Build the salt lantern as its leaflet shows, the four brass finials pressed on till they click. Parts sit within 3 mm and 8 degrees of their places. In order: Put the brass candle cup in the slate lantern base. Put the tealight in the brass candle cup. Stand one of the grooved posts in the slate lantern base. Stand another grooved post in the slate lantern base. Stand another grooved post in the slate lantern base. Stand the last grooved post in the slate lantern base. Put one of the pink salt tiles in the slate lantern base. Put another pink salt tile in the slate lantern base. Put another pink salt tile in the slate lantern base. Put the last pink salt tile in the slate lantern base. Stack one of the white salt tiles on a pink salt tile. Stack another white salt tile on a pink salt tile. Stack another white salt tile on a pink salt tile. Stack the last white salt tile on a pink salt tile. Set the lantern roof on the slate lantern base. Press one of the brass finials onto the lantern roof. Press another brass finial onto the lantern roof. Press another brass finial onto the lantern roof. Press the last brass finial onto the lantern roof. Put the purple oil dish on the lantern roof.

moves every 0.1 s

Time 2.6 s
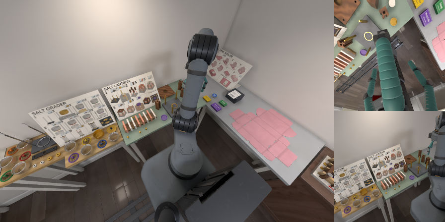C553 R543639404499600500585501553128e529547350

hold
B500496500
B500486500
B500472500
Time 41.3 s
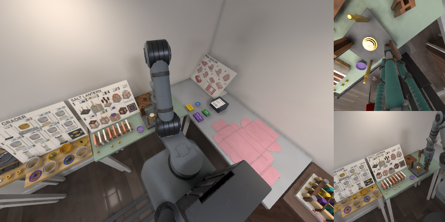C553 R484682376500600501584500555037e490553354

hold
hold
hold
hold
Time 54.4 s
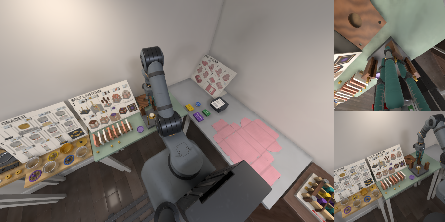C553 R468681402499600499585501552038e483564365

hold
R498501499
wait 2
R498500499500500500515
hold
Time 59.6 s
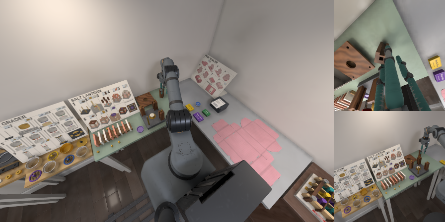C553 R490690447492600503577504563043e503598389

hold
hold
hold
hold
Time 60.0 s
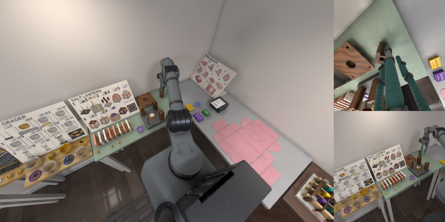C553 R490690447492600503577504563042e503598389

hold
hold
R498501501
hold
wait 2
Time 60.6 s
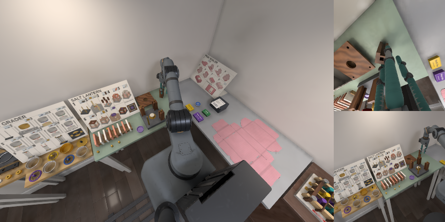C553 R489690447492600503577504563042e503599390

R500496500
R500489500
R500477499500498500500
R499466496500496500500
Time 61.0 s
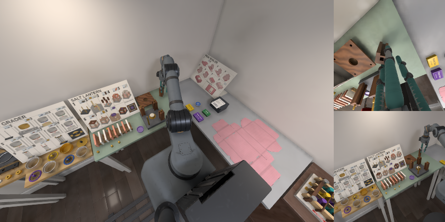C553 R489683447492600503576504565042e503595389

R498455490500493500500
R496449483499490499500
R493448474499487499500
R490451466499485500500
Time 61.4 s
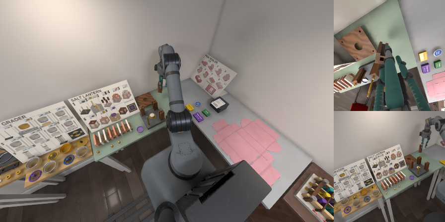C553 R487662439492600503565503576042e503578382

R487456458499484500500
R487461454498484499500
R486467450498483499500
R485472448498482500500
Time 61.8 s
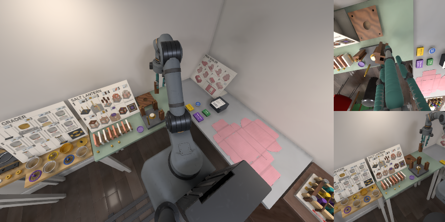C553 R482646419492600501544503590042e502558366

R484476445498482500500
R483480444498482499500
R482485443498483499500
R482489442498484500500
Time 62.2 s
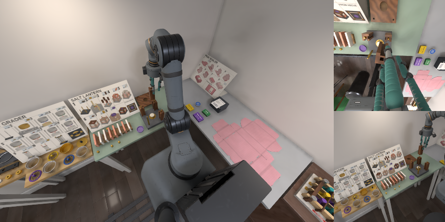C553 R475638395492600499521503598042e501546347

R483494442498485500500
R484498444498486499500
R485504451499489499500
R487510459499492500500
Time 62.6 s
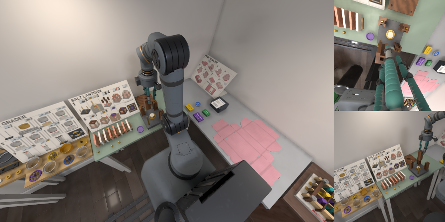C553 R469638373493600497503503600042e501541330

R491515470498494500500
R495517482498496500500
R497515492499498501500
R499510498
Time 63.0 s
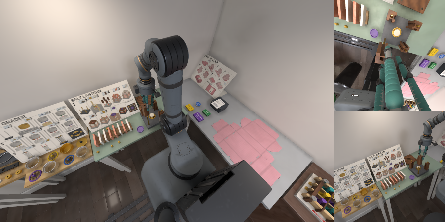C553 R467645366493600496498504600042e500541327

R500504500
hold
R500500500
hold
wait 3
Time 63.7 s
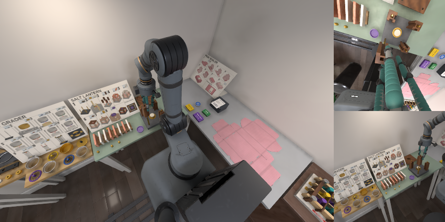C553 R467646366493600496498504600042e500541327

R500503499501502498500
R500507498502504497500
R499508497502504497500
R499506498501503498500
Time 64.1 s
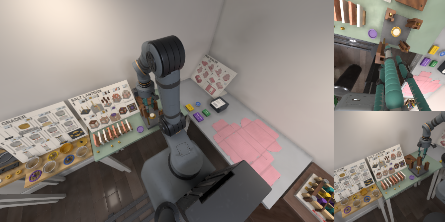C553 R467648366496600498503502600042e498541327

R500504499
hold
hold
R500499500
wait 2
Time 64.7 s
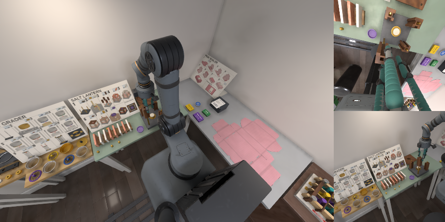C553 R467649365497600498503502600042e497541327

hold
hold
hold
R501500500
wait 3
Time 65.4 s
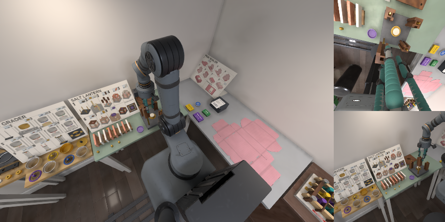C553 R467649365497600498503502600042e497541327

R500502500500501500500
R500506500
R500509500501501500500
R500511500
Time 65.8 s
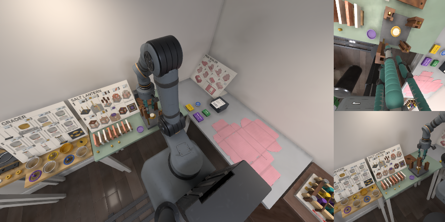C553 R467652365497600499505501600042e496541328

R500513499
R500515499
R500517500
R500520500
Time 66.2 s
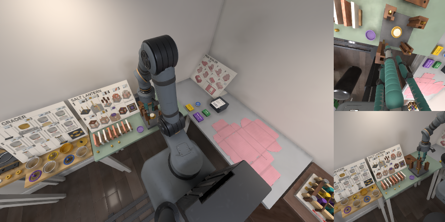C553 R467659365497600499505501600042e493542332

R500525500
R500529499
R500529499
R500527499
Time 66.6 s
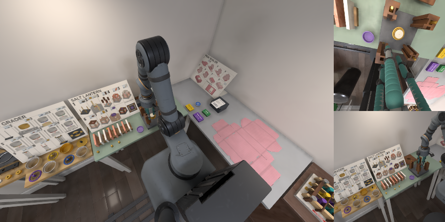C553 R467671365497600500505500600042e488546340

R500524499
R500521499
R500517499
R500513499
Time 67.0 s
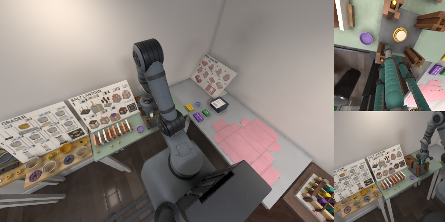C553 R467680365497600499505501600042e483550347

R500509499
R500505499
hold
hold
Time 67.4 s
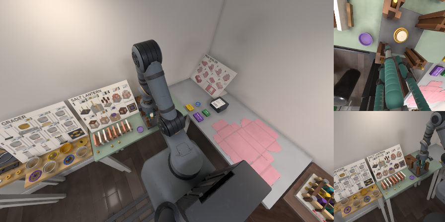C553 R467682365497600499505501600042e481552349

R500500499499500500515
hold
hold
hold
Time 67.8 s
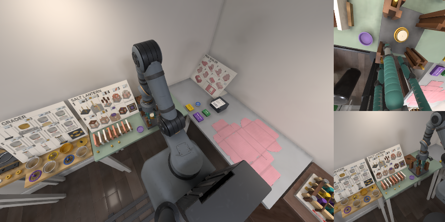C553 R467682365498600498505502600057e481552350

hold
hold
R499499500
R500494500
R500486500
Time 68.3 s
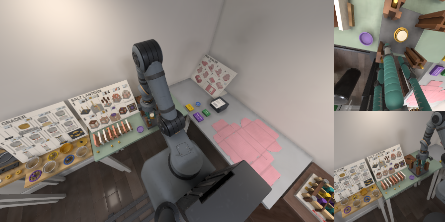C553 R467680365497600499505502600057e482551349

R501474500
R499465500
R492466499500499500500
R480474497500499499475
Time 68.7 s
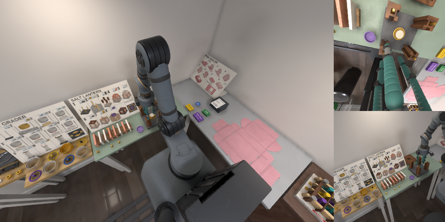C553 R465666365497600499504501600057e487545339

R464488494500499499500
R450500492500498499500
R443512491500498499500
R441521491500498499500
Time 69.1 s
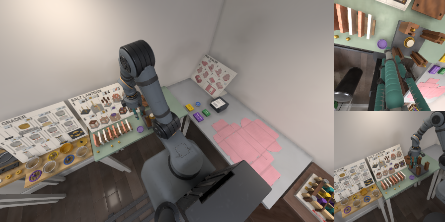C553 R444668361499600499502501600032e476547336

R441527491501498500500
R442529490501498500500
R447530491501498500500
R454529492501498501500
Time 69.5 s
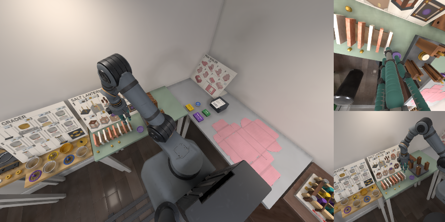C553 R421680357501600499499501600032e454558337

R464525494
R473520496
R483515498501499501500
R491510499
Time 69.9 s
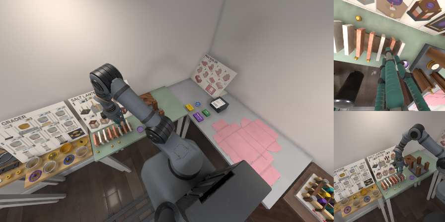C553 R411688355501600500498500600032e443567337

R497505500
R500502500500500501500
hold
R500500500
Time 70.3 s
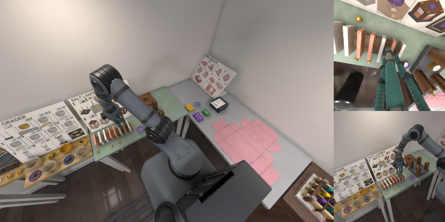C553 R411689355500600500498500600032e442568337

hold
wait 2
R501503499
R501508499
R500513499
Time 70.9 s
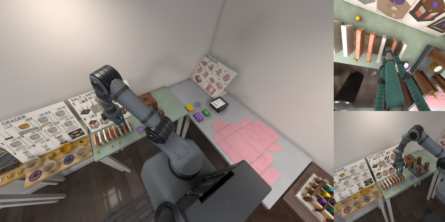C553 R411691355500600500498500600032e441569337

R499516499
R500516499
R500514500500500501500
R500510501
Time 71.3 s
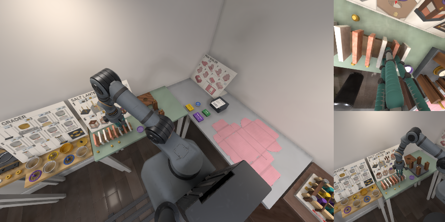C553 R411698355500600500498500600032e439573339

R501506500
R500502500
hold
R500500500500500500479
R500500500
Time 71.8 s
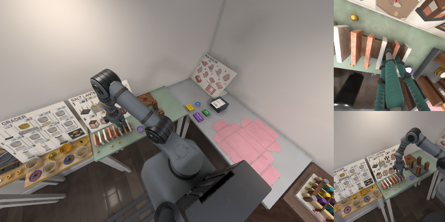C553 R411699355499600500498500600032e438574339

hold
hold
hold
hold
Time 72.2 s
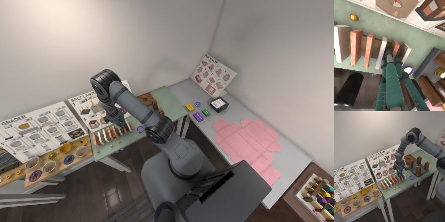C553 R411699355500600500498500600020e438575339

hold
hold
hold
hold
R500494500
